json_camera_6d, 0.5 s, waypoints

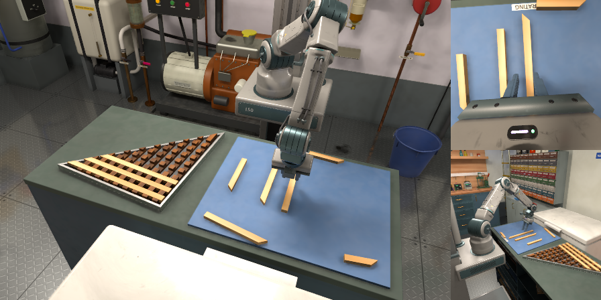R 205 79 1058, 13 46 88, 95 20 -24, 30. Base. Camera 791, 0 -77 -63
{"arm": {"position": [0.205, 0.079, 1.058], "rotation": [0.288, -0.865, 0.411, 0.949, 0.201, -0.243], "gripper": 0.030}, "base": [0.000, 0.000, 0.000]}

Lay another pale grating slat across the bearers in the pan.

{"arm": {"position": [0.213, 0.086, 1.063], "rotation": [0.305, -0.861, 0.408, 0.943, 0.213, -0.255], "gripper": 0.030}, "base": [0.000, 0.000, 0.000]}
